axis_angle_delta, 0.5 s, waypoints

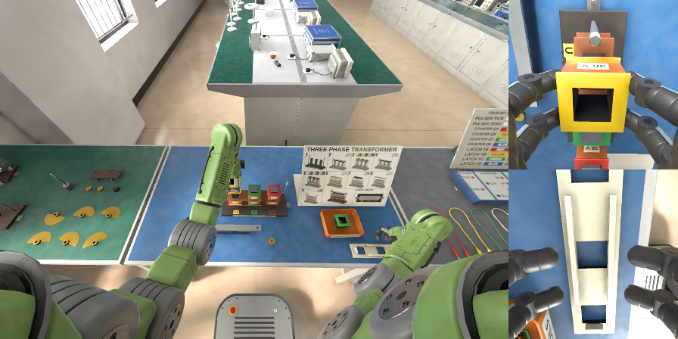R 329 -533 859, 0 0 -100, -100 1 0, 51, tips 18 -33 132, 18 34 132, -18 34 132, -18 -33 133. L 546 82 1017, 1 0 -100, 100 -2 1, 45, tips 19 30 146, 18 -31 146, -18 -31 146, -18 30 146. Base. Head 0 52. Camera 108 -1 1669, 61 0 -79, 0 -100 0

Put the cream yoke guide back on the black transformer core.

right position: 0.0 0.1 -3.4; rotation: 0.10 0.30 -0.95 0.8; gripper: 3.7; thumb: 0.0 0.6 -0.2; index: 0.0 -0.9 -0.2; middle: 0.0 -0.9 -0.2; ring: 0.0 0.9 -0.2
left position: 0.0 0.1 -1.3; rotation: 0.09 0.63 0.77 0.2; gripper: 3.0; thumb: -0.1 -2.3 -0.8; index: 0.0 3.4 -1.3; middle: 0.0 3.4 -1.3; ring: 0.0 -3.2 -1.2
base: 0.0 0.0 0.0
